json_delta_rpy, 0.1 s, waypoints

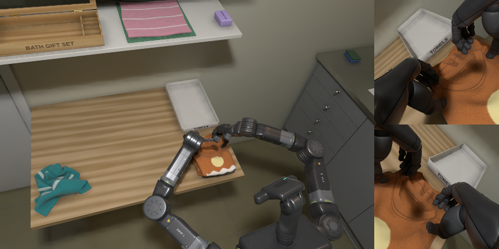R 660 -28 64, -7 12 -99, 96 27 -3, 38, tips 15 20 125, 21 73 125, 4 73 125, -13 74 121, -27 76 109. L 662 94 63, -8 -12 -99, -95 30 4, 38, tips 15 -20 124, 21 -73 125, 4 -73 125, -12 -74 122, -27 -77 110. Base. Camera -48 537 1244, 56 -30 -77, -36 -93 9

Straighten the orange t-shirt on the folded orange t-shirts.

{"right": {"position": {"x": -1.0, "y": -0.2, "z": 0.7}, "rotation": {"roll": -0.1, "pitch": 0.1, "yaw": 0.0}, "grip": 0.38, "thumb": {"thumb_x": 0.1, "thumb_y": 2.0, "thumb_z": -0.4}, "index": {"index_x": 0.1, "index_y": -0.8, "index_z": 0.0}, "middle": {"middle_x": 0.0, "middle_y": -1.0, "middle_z": 0.0}, "ring": {"ring_x": 0.0, "ring_y": -1.0, "ring_z": 0.0}, "little": {"little_x": 0.2, "little_y": 0.7, "little_z": 0.0}}, "left": {"position": {"x": -0.6, "y": -0.1, "z": 0.5}, "rotation": {"roll": -0.2, "pitch": -0.8, "yaw": -0.5}, "thumb": {"thumb_x": 0.5, "thumb_y": -1.1, "thumb_z": 0.0}, "index": {"index_x": 0.9, "index_y": 0.2, "index_z": 0.0}, "middle": {"middle_x": 0.0, "middle_y": 1.0, "middle_z": 0.0}, "ring": {"ring_x": 0.0, "ring_y": 1.1, "ring_z": 0.0}, "little": {"little_x": 0.1, "little_y": 0.2, "little_z": 0.0}}, "base": {"forward": 0.1, "left": 0.0, "turn_left": 0.0}}
